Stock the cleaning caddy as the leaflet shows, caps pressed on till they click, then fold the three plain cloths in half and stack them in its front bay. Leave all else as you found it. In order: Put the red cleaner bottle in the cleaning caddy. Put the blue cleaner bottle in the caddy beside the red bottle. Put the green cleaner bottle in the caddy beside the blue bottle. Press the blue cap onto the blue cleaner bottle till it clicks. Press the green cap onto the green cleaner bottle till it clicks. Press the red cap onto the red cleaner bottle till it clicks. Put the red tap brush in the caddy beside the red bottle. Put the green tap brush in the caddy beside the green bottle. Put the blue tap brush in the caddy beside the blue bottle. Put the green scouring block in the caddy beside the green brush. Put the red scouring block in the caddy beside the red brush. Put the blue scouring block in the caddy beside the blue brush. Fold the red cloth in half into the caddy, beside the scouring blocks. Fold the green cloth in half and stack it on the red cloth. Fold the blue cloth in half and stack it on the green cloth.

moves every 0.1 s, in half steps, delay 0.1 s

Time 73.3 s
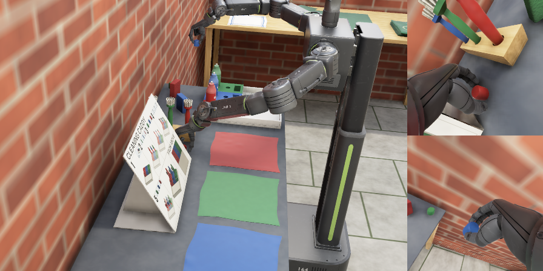C530 R494700822495599484404500530020t514521604i520553606m505554605r492536547l482535542e594655832 L486745642493599487589500454042t513488604i520433605m505433605r492467556l482467550e565667600

Lt500496500i500505500m500505500
Lt500496500i500505500m500505500
Lt500496500i500505500m500505500
Lt500496500i500505500m500505500
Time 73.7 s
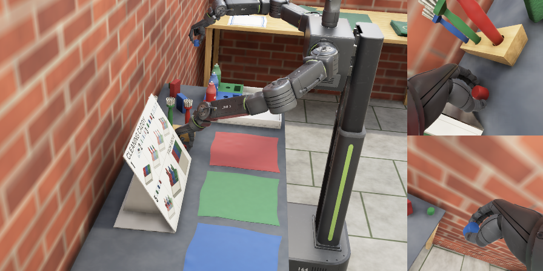C530 R494700822495599484404500530020t514522604i520553606m505554605r492536547l482535542e594655832 L486745642493599487589500455031t513483604i520440605m505440605r492467556l482467550e565667600

Lt500496500i500505500m500505500
Lt500496500i500505500m500505500
Lt500499500i500501500m500501500
Lt501487497i499505499m500505498r500500499l501500499
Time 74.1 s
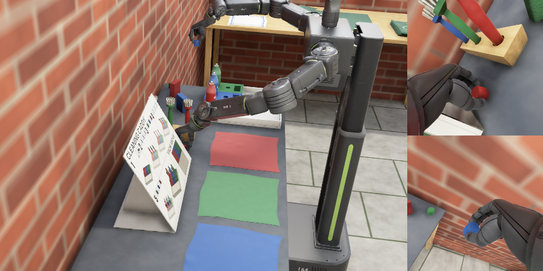C530 R494700822495599484404500530020t514522604i520553606m505554605r492536547l482535542e594655832 L486745642493599487589500455024t513481605i520444606m505444606r492467556l482467550e565667600

Lt502476492i499510496m499510495r500500497l501500498
Lt503470488i498514495m499514493
Ll500500498
Lt503471489i498516495m500514494r500500498l500500498
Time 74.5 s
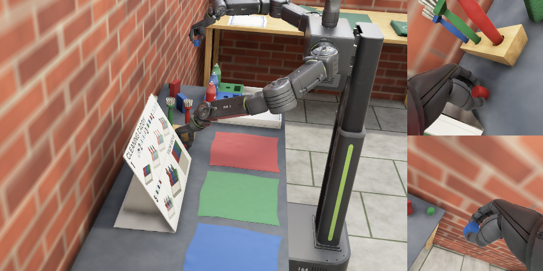C530 R494700822495599484404500530020t514522604i520553606m505554605r492536547l482535542e594655832 L486745642493599487589500455020t513478604i520445605m505445605r492467553l483467549e565667600

Lt501479493i498513496m500511496r500500498
Lt501480493i498512496m500510496r500500498l500500498
Lr500500498
Lr500500498l500500498
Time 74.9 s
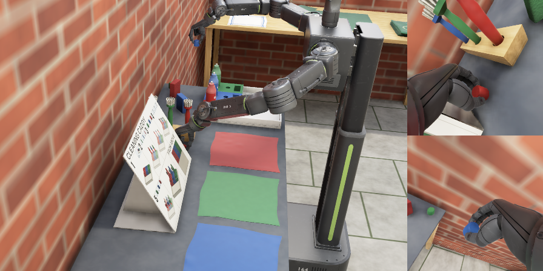C530 R494700822495599484404500530020t514522604i520553606m505554605r492536547l482535542e594655832 L486745642493599487589500455020t513478604i520445605m505445605r492467551l482467547e565667600

hold
R503498497 Lr499499498l500499498
R507492485
R511486470
R517476448
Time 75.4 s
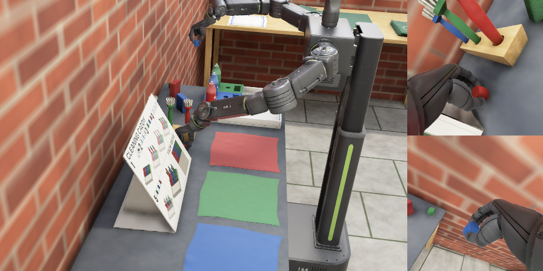C530 R494699821495599484404500530020t514522604i520553606m505554605r492536547l482535542e594655832 L486745642493599487589500455021t513478604i520445605m505445605r491466548l482466544e565667600

R520470433 Lr500499499l500499499
R525466421
R526466416t501530488
R527470414
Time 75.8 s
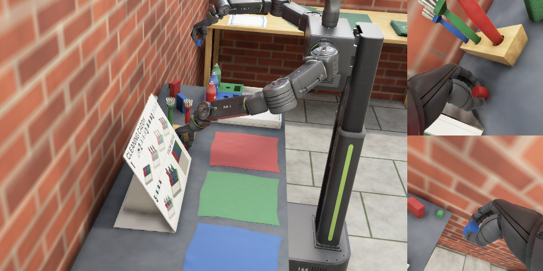C530 R497695811494599484405499530020t514522604i520553606m505554605r492536547l482535542e595654833 L486745642493599487589500455021t513478604i520445605m505445605r492465547l482465543e565667600

R527474412
R527480410
R527486410
R527492410
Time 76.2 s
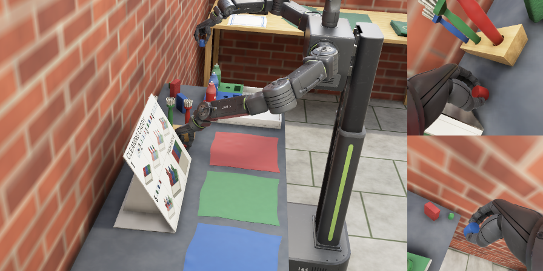C530 R501691797494599484405499530019t511522604i520552606m505555605r492536547l482535542e594652832 L486745642493599487589500455021t513478604i520445605m505445605r492465547l482465543e565667600

R527498410t505529488
R526502407e473488484
R525504409 Le493494505
R525504409
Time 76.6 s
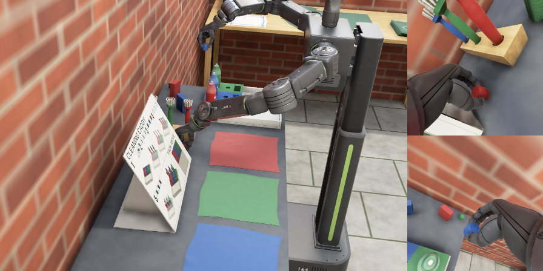C530 R505691782494599484405499530019t511522604i520552606m505555605r492536547l482535542e591651830 L486745642493599487589500455021t513478604i520445605m505445605r492465547l482465543e565667600

R527506410
R527506410
R527506410498500502500t506529488m499486494e456486466
R528506408e457470462
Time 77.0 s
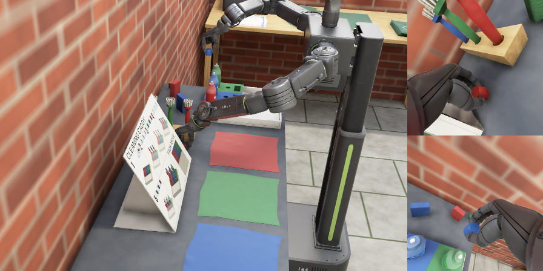C530 R509692768494599484405499530019t511522604i520552606m505555605r492536547l482535542e585649827 L486745642493599487589500455021t513478604i520445605m505445605r492465547l482465543e565666600

R526506407e456452456
R525506409e456442448
R525510413e456452448
R523524429e459474452
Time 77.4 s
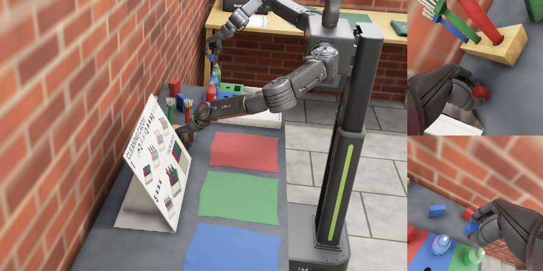C530 R513693754493598483405499530019t512522604i520553606m504555605r492536547l482535542e579643820 L486745642493599487589500455021t513478604i520445605m505445605r492465547l482465543e565666600

R517538448t504526490i497484493m501488495
R512542472t504521493i497487495m501490496
R507538487
R505526497t503521493
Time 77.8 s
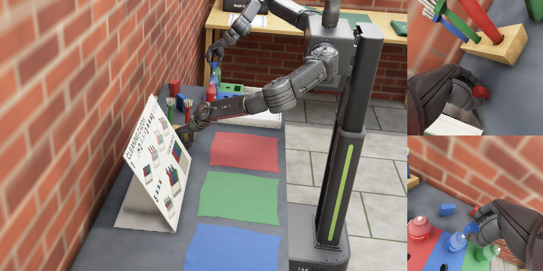C530 R515699745494598483405499530020t513522604i520553606m505555605r492536547l482535542e573640814 L486745642493599487589500455021t513478604i520445605m505445605r492465547l482465543e565666600

Rt502522493 Lt503479493r500499499
hold
hold
Rt501524492i499486495
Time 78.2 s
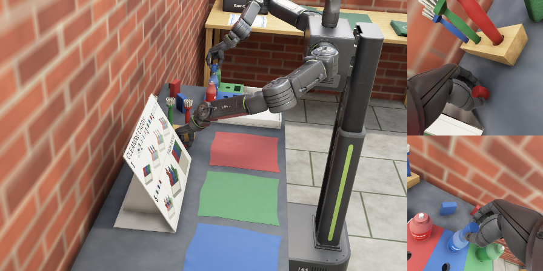C530 R515701745494598483405499530020t514521604i519553606m505554605r492536547l482535542e572642813 L486745642493599487589500455021t513478604i520445605m505446605r492464547l482465543e565666600

hold
Rt501525491i498485495m500490496
R502504502502500502500t502526491m500489496
R502508502
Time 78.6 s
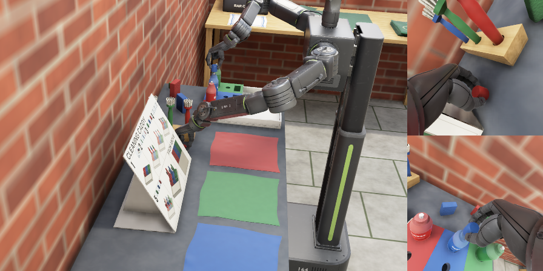C530 R515701745494598483405499530020t513521604i520553606m505555605r492536547l482535542e572642814 L486745642493599487589500455021t513478604i520445605m505446605r492464547l482465543e565666600

R502512502503498503500t503527490i498485494
R503514503i498484494m499488495
R503512503t503528490
R503512503t504528489m499487495
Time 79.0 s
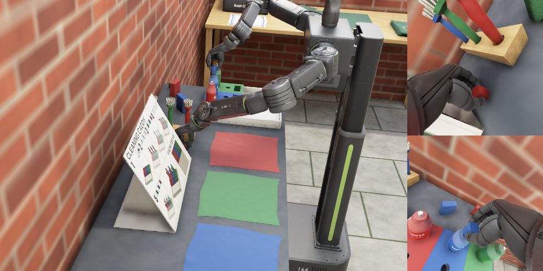C530 R515703745493599484404497529020t512521604i520553606m505555605r492536547l482535542e572643813 L486745642493599487589500455021t513478604i520445605m505446605r492464547l482465543e565666600

R502510502t504529489
R502508500t504529488i498483493m500487494
R502508500
R502506500
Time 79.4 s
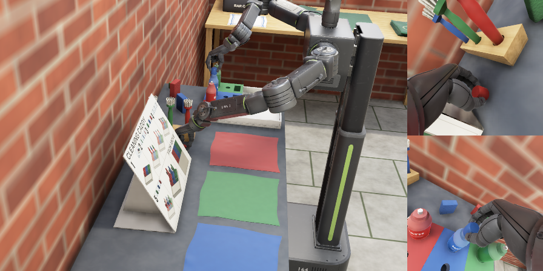C530 R515705745493599485404497529019t513522604i521552606m505555605r492536547l482535542e572644813 L486745642493599487589500455021t513478604i520445605m505446605r492464547l482465543e565666600

R504506501
R503506503t503523492i495487495m500490496
R503508503t504521493i495488495
R502508502
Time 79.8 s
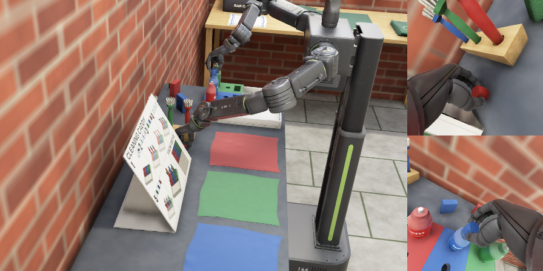C530 R515706745493599485404497529020t512521604i521552606m506555605r492536547l482535542e571644813 L486745642493599487589500455021t513478604i520445605m505446605r492464547l482465543e565666600

R502508500t504522493i497488496m499490496
R502506500
R502506500
R502506500t503523492i498486495
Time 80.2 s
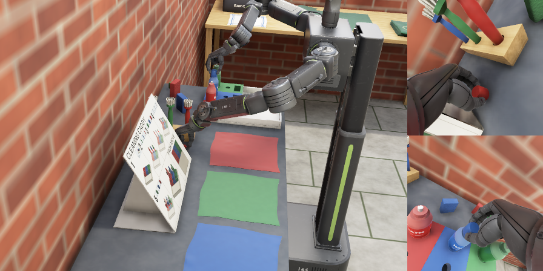C530 R515707745493599485404497529020t513521604i520553606m505555605r492536547l482535542e571645813 L486745642493599487589500455021t513478604i520445605m505446605r492464547l482465543e565666600

R502506500t503524492
Rm500490496
Rt503527490i498484494m500488495 Lt501479494m499509497
Rt503529488i497483493m500487494
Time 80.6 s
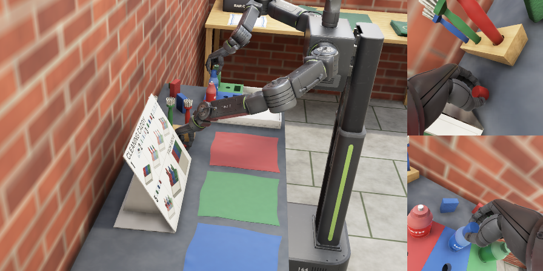C530 R515708745492599485404497529020t514521604i520553606m505555605r492536547l482535542e571646813 L486745642493599487589500455021t513478604i520445605m505446605r492464547l482465543e565666600

R502500502t503530488i497483493
Rm499487495
hold
hold
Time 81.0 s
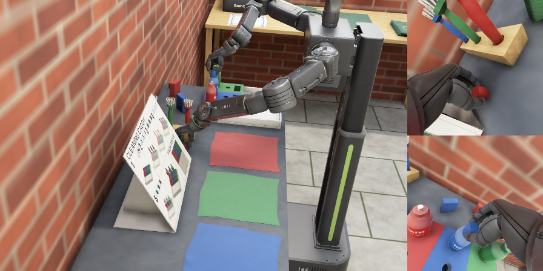C530 R515708745493599485404497529020t514521604i519553606m505554605r492536547l482535542e571646813 L486745642493599487589500455021t513478605i520445605m504446605r492464547l482465543e565666600

hold
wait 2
R504502501t503534484i498481492m500485493
R504506501t503536484i498480492
R504510501t503536483m500484493
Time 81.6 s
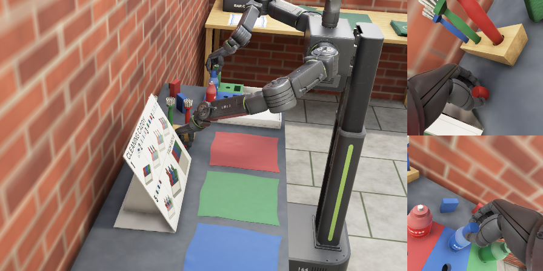C530 R515708745493599485404497529019t514521604i520552606m505554605r492536547l482535542e571646813 L486745642493599487589500455021t513478605i520445605m504446605r492464547l482465543e565666600

R502510502i494483492
R502510502i492486493m498482492
Rt505535484
R502510502
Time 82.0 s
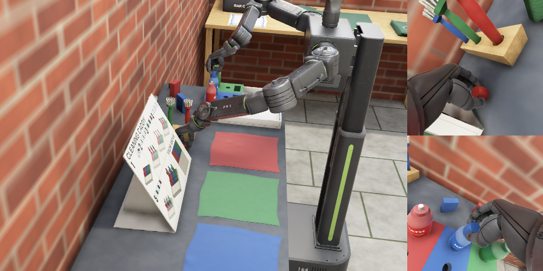C530 R515708745492599485404497529017t511523604i523549605m506556605r492536547l482535542e571646813 L486744642493599488589500455021t513478605i520445605m504446605r492464547l482465543e565666600

R502512502
hold
Rt506534484i493484493
hold
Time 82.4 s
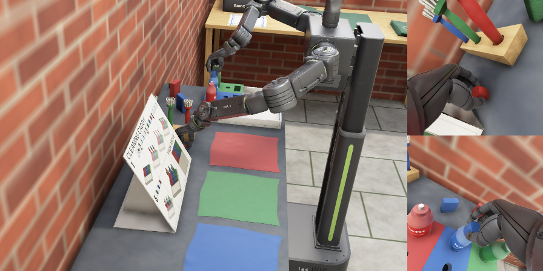C530 R515709745492599485404497529016t512523604i524549605m502555605r492536547l482535542e571646813 L486745642493599488589500455021t513478605i520445605m504446605r492464547l482465543e565667600

R502512502 Lt501479493
hold
hold
R502502502
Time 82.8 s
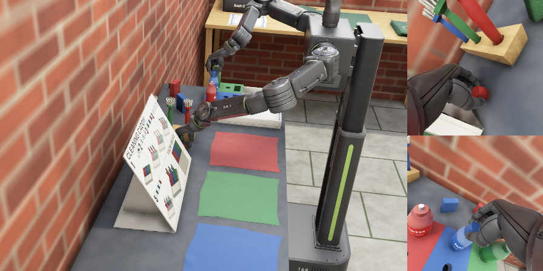C530 R515709745492598485404497529017t513523604i520551605m502555605r492536547l482535542e571646813 L486745642493599488589500455020t512478605i520445605m504446605r492464547l482465543e565667600

hold
R501500504
R503498503
R503496503
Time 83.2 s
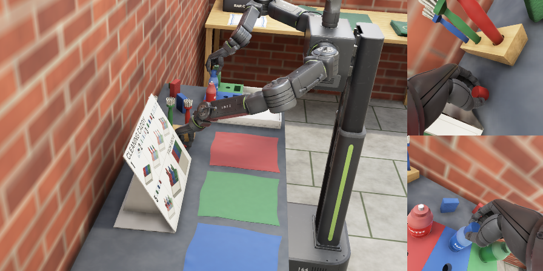C530 R515708745492599485404497529017t513523604i520551605m502555605r492536547l482535542e571646813 L486745642493599488589500455020t512478604i520445605m504446605r492464547l482465543e565667600

hold
hold
hold
Rt503534484i497481491m502482491
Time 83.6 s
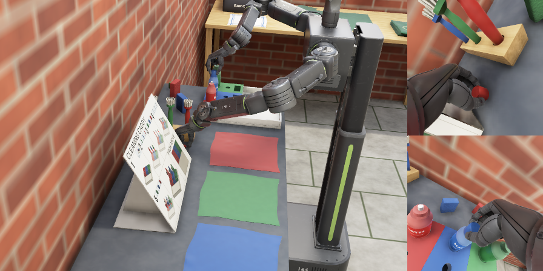C530 R515708745493599485404497529017t514523604i520551606m502555605r492536547l482535542e571646813 L486745642493599487589500455020t512478604i520445605m504446605r492464547l482465543e565666600

hold
hold
hold
Rt502534484m504482491
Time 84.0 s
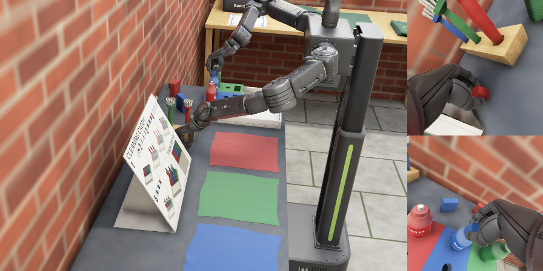C530 R515708745493599485404497529017t514523604i518551605m500554605r492536547l482535542e571646813 L486745642493599487589500455020t512478604i520445605m504446605r492464547l482465543e565666600

hold
R502494502
R502492502t501534484i499481492m505481490
hold
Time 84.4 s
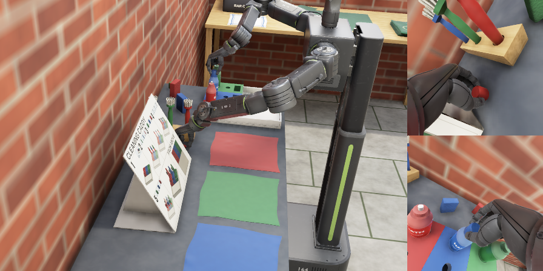C530 R515708745493599485404497529017t514523604i518551605m499553604r492536547l482535542e571646813 L486745642493599487589500455020t512478604i520445605m504446605r492464547l482465543e565666600

R504494501
Rt501534484i492483492m500483492
hold
Rt507534484
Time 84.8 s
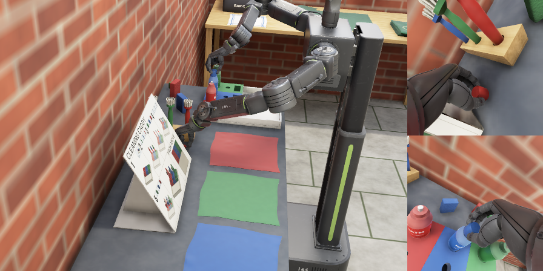C530 R515707745493599485404497529015t508523603i525546604m507557606r492536547l482535542e571645813 L486745642493599487589500455020t512478604i520445605m504446605r492464547l482465543e565666600

Rt511533485m498478490
hold
Rt514530487m500477489
Rt510526489i494492495m505476487
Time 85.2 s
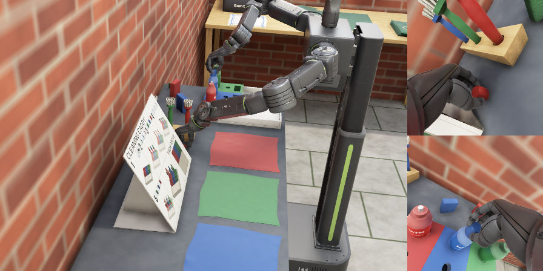C530 R515707745493599485404497529012t507526603i523542603m499558606r492536547l482535542e571645813 L486745642493599487589500455020t512478604i520445605m504446605r492464547l482465543e565666600

Rt507522491i494494496m507478489
Rt506524490i494492496
Rt506523491i498495498m499482492
Rt505528488m497487494
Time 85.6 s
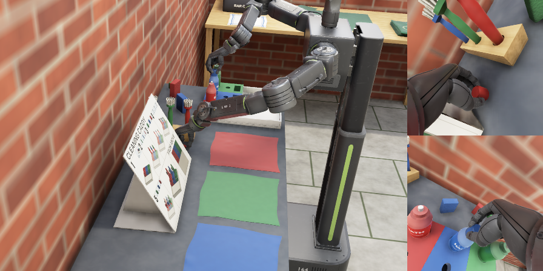C530 R515707745493599485404497529013t512524604i518544603m508555605r492536547l482535542e571645813 L486745642493599487589500455020t512478604i520445605m504446605r492464547l482465543e565666600

Rt501519491i500494497m498494497
Rt501517492i498488496m499495499
R503502503t498490505i501504502m500509505r500499505l501498505
R502504502t499494505i501500502r500498509l501498508
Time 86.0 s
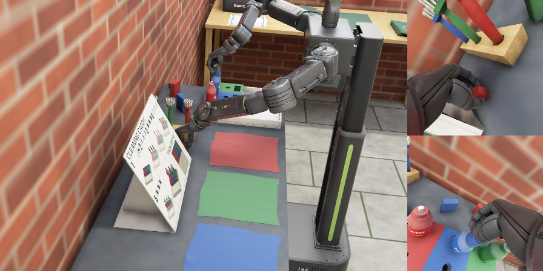C530 R515707745492599485404497529000t514540599i519544603m505543600r492536547l482535542e571645813 L486745642493599487589500455020t512478604i520445605m504446605r492464547l482465543e565666600

R503508503t499495504i502498501
Rt499500502i501496500
Rt498502501i500496500r500500501l500500501
Rt500511496i498493497m500493498r500500499l500500499
